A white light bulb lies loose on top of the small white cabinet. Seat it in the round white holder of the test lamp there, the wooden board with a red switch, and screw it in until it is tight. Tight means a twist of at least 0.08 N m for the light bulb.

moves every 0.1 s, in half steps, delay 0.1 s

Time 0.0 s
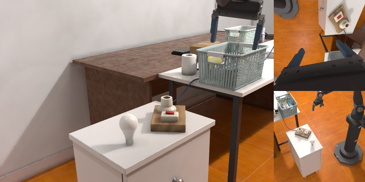C518 R566536457497598517417488554110

hold
R494500500501504502500
R484500498504508509500
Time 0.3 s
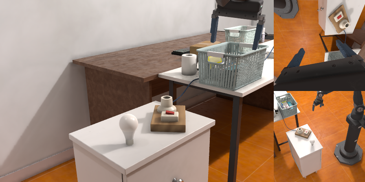C518 R566536457497598517417488554110

R464504495505518518500
R446510494505526526500
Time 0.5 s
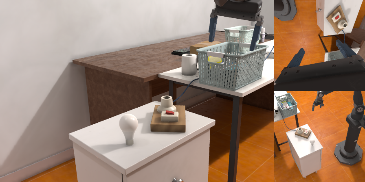C518 R564536457493598519420483557110

R428520491505536535500
R412528487502544540500
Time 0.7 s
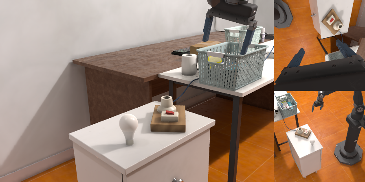C518 R557537456485596522429474565110

R405538485497548543500
R407544483491548541500
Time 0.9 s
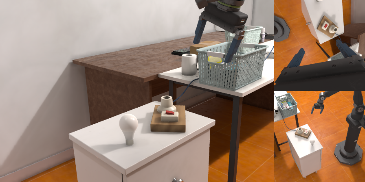C518 R547541455475593526446464576110

R410550482486546538500
R412554482482544535500
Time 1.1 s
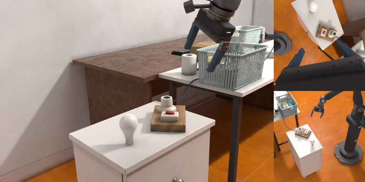C518 R538545453466590528466461586110

R413558483481542532500
R415562483480540530500
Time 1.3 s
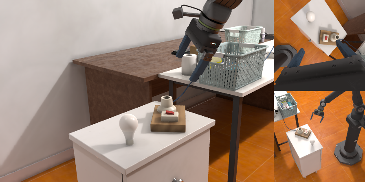C518 R528551451460587528485464592110

R419564486478538527500
R421566487477536525500
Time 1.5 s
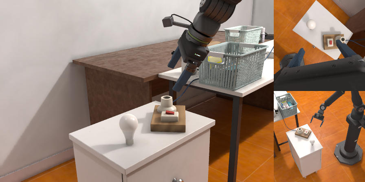C518 R520558449455585527502471596110

R420568489475536522500
R423568492476534520500
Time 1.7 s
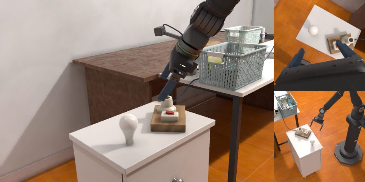C518 R511565448451583526518480596110

R435560495479528515500
R444552499482524512500
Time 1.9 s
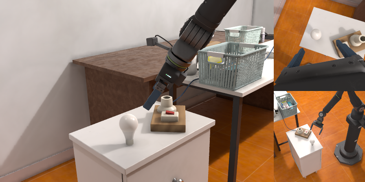C518 R503573447449582525530490595110

R459540499487518509500
R475524501492510506500
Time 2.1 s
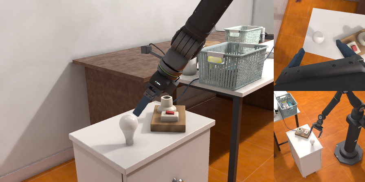C518 R498578447448582524539497592110

R489510501497504503500
R494506500
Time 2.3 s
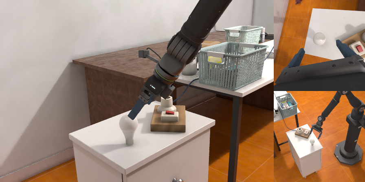C518 R496580447447582524541500591110

R496502501500502500500
hold
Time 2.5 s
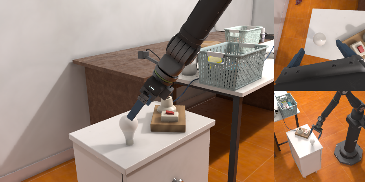C518 R495580447447581524542500591110

hold
hold
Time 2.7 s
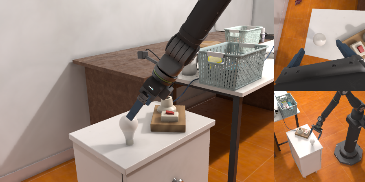C518 R495580447448582525542500591110

hold
R496508501500500500470
R490518506
R479532509
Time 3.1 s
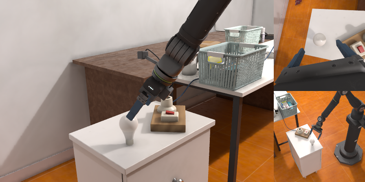C518 R495581448448582525542500591110

R472544513
R465552515
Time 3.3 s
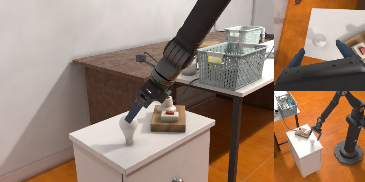C518 R493584449448582524542500591098

R466554518500500500500
R469548514
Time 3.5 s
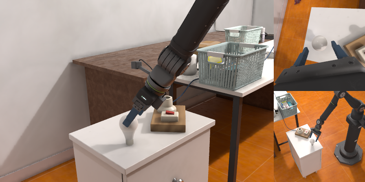C518 R489589450448582524542500591080

R476538512
R484524506
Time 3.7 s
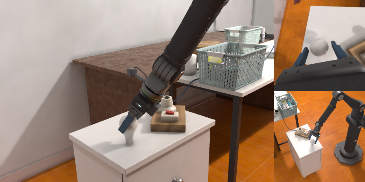C518 R486595452448582524542500591080

R491514504
R495506503
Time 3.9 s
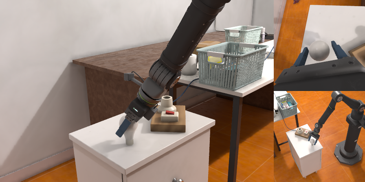C518 R484598453448582524542500591080

hold
hold
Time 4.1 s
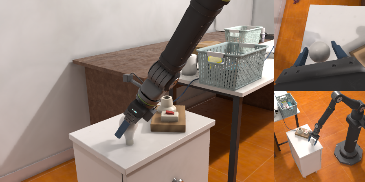C518 R483599453448582524542500591080

hold
R500498500500500500472
hold
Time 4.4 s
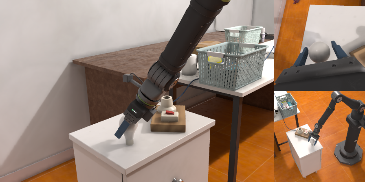C518 R483599453448582524542500591080

hold
hold
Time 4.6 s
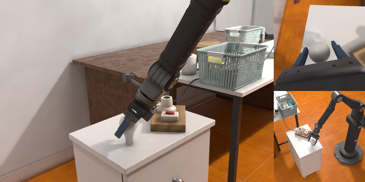C518 R483599453448582524542500591074

hold
hold
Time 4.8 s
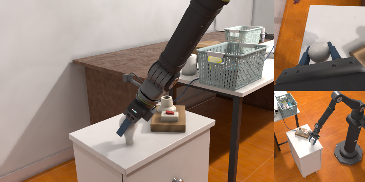C518 R483599453448582524542500591056

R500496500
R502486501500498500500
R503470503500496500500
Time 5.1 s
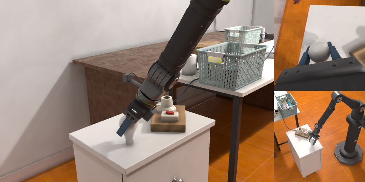C518 R483598453448582524542500591056

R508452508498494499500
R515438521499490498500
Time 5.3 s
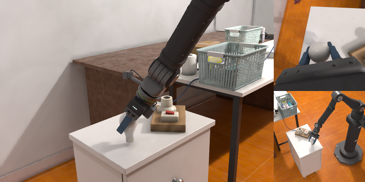C518 R484595453447582524541500591056

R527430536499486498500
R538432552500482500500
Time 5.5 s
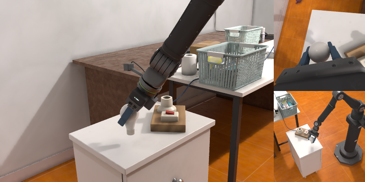C518 R485589455447582521538500593057

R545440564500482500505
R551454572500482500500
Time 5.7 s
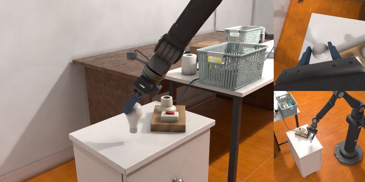C518 R489581460446582518532500595058

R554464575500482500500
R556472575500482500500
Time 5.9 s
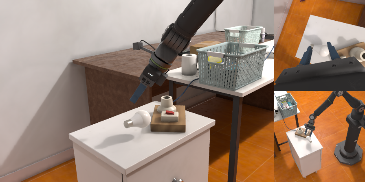C518 R494576468445582514525500597052

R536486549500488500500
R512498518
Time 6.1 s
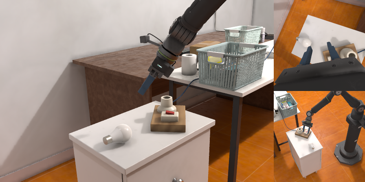C518 R500573476444582510518500598052

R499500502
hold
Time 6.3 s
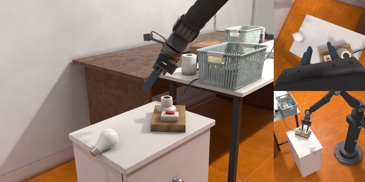C518 R502572478444582509516500599052

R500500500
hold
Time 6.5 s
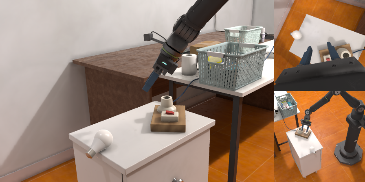C518 R502572479444582509516500599052

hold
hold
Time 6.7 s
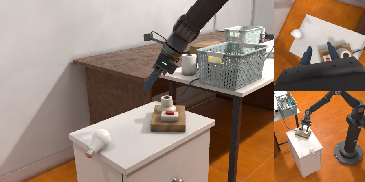C518 R502572479444582509516500599052

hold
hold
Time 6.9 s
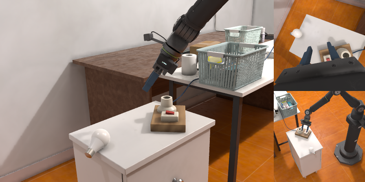C518 R502572479444582509516500599052

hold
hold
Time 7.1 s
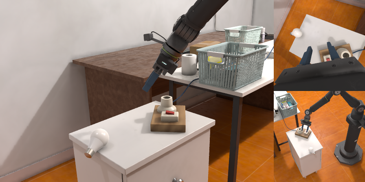C518 R502572479444582509516500599052

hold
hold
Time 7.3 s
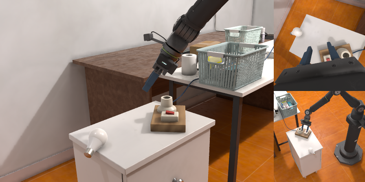C518 R502572479444582509516500599052

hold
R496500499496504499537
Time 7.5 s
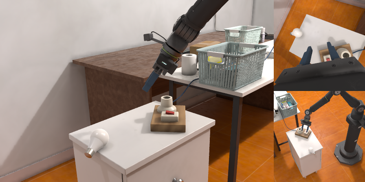C518 R502572479444582509516500599052

R491500495488508499500
R484502491480516497500
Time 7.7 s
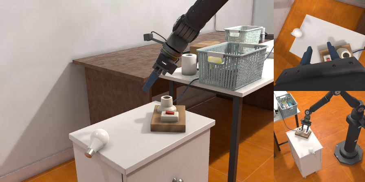C518 R502572478444583509518501598052

R476504487472524495500
R465508482460532493500
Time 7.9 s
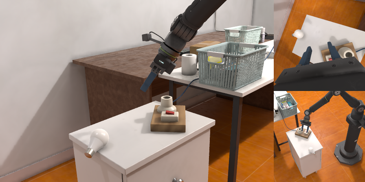C518 R500572478445584506523508597067

R460510481453540489500
R452512479448546486500
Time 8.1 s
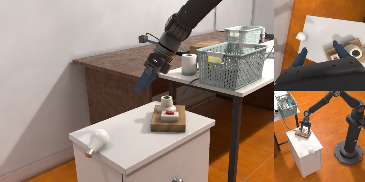C518 R497573476448585501534520592089

R450514476446548484500
R449520476447550480500
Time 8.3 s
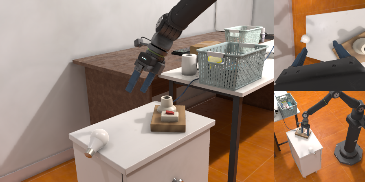C518 R492574474452587493550534579089

R449520476448550478500
R450520476450550476500
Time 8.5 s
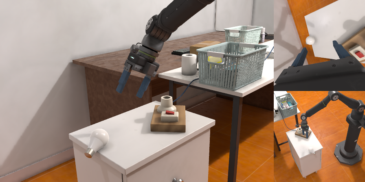C518 R486576471456588483566544560089

R452524477451550472500
R451526474453550469500
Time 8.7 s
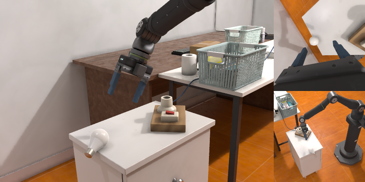C518 R481578468460588475579547539089

R453528475453550467500
R455530473454550463500
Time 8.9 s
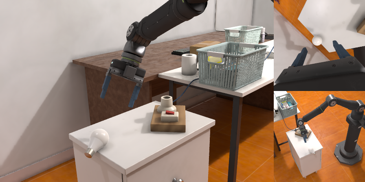C518 R476581466465587466590542515089

R463534476458546464500
R469534475464540465500
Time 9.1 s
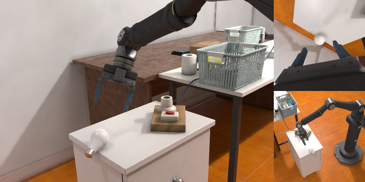C518 R471584463470585458595530492089

R479528480472532472500
R487520486480524480500
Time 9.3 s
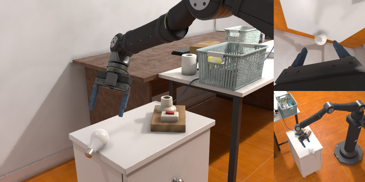C518 R468588460474583450596515474089

R494512490489514489500
R497506495495506495500
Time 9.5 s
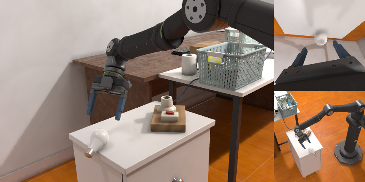C518 R466590459476581446593504465089

R499504498497502497500
R500502500
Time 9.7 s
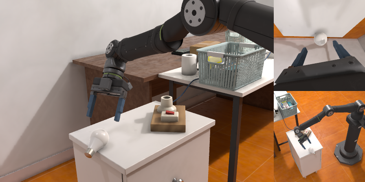C518 R466591458477580445593501462089

hold
hold
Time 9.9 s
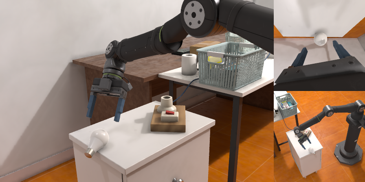C518 R466591458477580444592500462089

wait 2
R499506496500502500488
R498512491
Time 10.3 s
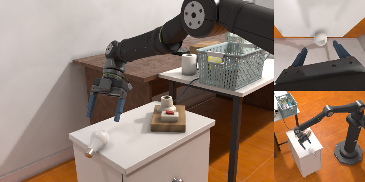C518 R466591458477580444592500462089

R498522483500502500500
R496532476500502500500
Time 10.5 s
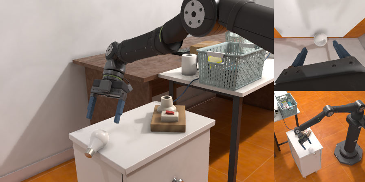C518 R466593457476580444592500461089

R494540469500504500500
R492544469500504500500
